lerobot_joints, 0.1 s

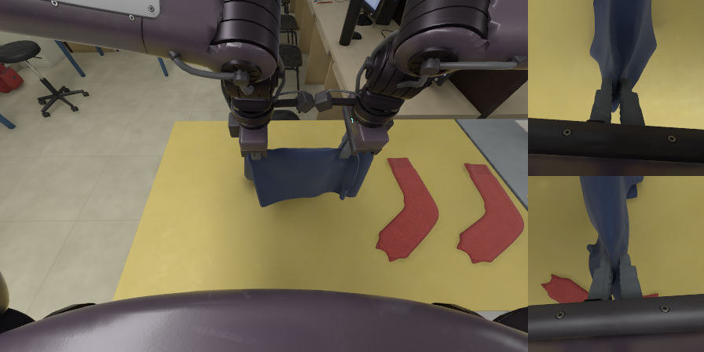R joints 138 45 -120 122 -74 20 72, 441 -185 386, 18 0 -98, 98 1 18, 8. L joints 131 16 -110 110 -70 24 93, 437 16 386, 18 0 -98, -98 0 -18, 8. Torso joints 694. Base. Head 0 55. Camera 127 -2 739, 57 0 -82, 0 -100 0
{"right_j1.pos": 137.6, "right_j2.pos": 45.0, "right_j3.pos": -120.0, "right_j4.pos": 121.8, "right_j5.pos": -74.4, "right_j6.pos": 20.4, "right_j7.pos": 72.3, "right_grip.pos": 7, "left_j1.pos": 130.9, "left_j2.pos": 16.1, "left_j3.pos": -109.6, "left_j4.pos": 109.9, "left_j5.pos": -69.8, "left_j6.pos": 23.9, "left_j7.pos": 93.3, "left_grip.pos": 7, "t1.pos": 694.0, "forward.pos": 0.0, "left.pos": 0.0, "turn_left.pos": 0.0, "pan.pos": 0.0, "tilt.pos": 55.1}

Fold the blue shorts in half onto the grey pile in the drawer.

{"right_j1.pos": 142.5, "right_j2.pos": 45.1, "right_j3.pos": -121.3, "right_j4.pos": 123.0, "right_j5.pos": -73.9, "right_j6.pos": 22.3, "right_j7.pos": 72.9, "right_grip.pos": 5, "left_j1.pos": 133.5, "left_j2.pos": 16.4, "left_j3.pos": -108.1, "left_j4.pos": 110.5, "left_j5.pos": -71.1, "left_j6.pos": 24.8, "left_j7.pos": 93.8, "left_grip.pos": 0, "t1.pos": 693.6, "forward.pos": 0.0, "left.pos": 0.0, "turn_left.pos": 0.0, "pan.pos": 0.0, "tilt.pos": 55.1}
